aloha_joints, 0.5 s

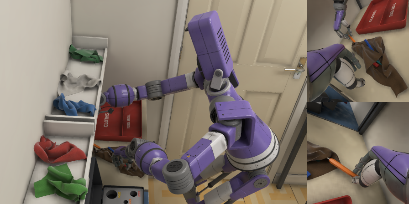R joints 86 14 -43 45 68 -61 -47, 667 -92 40, 0 0 -100, 55 84 0, 7, tips 15 35 125, 22 57 126, 3 57 125, -13 52 122. L joints 110 52 -106 116 51 -40 37, 474 99 76, -1 1 -100, -72 69 2, 30, tips 15 -24 124, 21 -69 125, 4 -69 126, -13 -69 121. Torso joints 377. Base. Camera 472 1266 1305, -7 -80 -59, -100 1 9
[1.918, 0.906, -1.851, 2.029, 0.889, -0.699, 0.646, 0.31, 0.015, -0.024, 0.124, 0.021, -0.069, 0.125, 0.004, -0.069, 0.126, -0.013, -0.069, 0.121, 1.501, 0.252, -0.742, 0.785, 1.180, -1.072, -0.828, 0.08, 0.015, 0.035, 0.125, 0.022, 0.057, 0.126, 0.003, 0.057, 0.125, -0.013, 0.052, 0.122, 0.377, 0.000, 0.000, 0.000]

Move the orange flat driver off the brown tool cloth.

[1.918, 0.906, -1.851, 2.029, 0.889, -0.699, 0.646, 0.31, 0.015, -0.025, 0.124, 0.021, -0.069, 0.125, 0.004, -0.069, 0.125, -0.013, -0.069, 0.121, 1.487, 0.275, -0.747, 0.889, 1.162, -1.105, -0.754, 0.00, 0.015, 0.051, 0.120, 0.020, 0.046, 0.122, 0.004, 0.054, 0.124, -0.013, 0.051, 0.121, 0.377, 0.000, 0.000, 0.000]
